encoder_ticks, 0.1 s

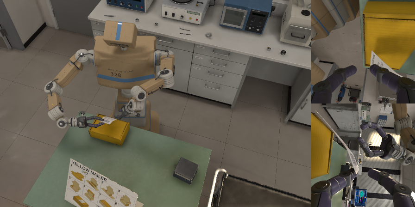R joints 65 43 -60 73 -47 57 42, 462 -129 1050, -5 100 -3, -4 3 100, 17, tips 0 -17 146, 0 16 146. L joints 112 3 -101 65 -64 53 -29, 390 -22 1041, -33 -49 -81, 93 -31 -19, 22, tips 0 20 146, 0 -19 146. Torso joints 472. Base. Camera 1434 192 2506, -61 1 -79, 0 100 1
2791,2534,1367,2884,1508,2698,2520,17,0,-17,146,0,16,146,3321,2082,896,2783,1319,2650,1718,22,0,20,146,0,-19,146,472,0,0,2048

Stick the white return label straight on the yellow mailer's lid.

2792,2533,1405,2893,1470,2684,2516,17,0,-17,146,0,16,146,3342,2083,892,2787,1326,2664,1731,22,0,20,146,0,-19,146,451,0,0,2048
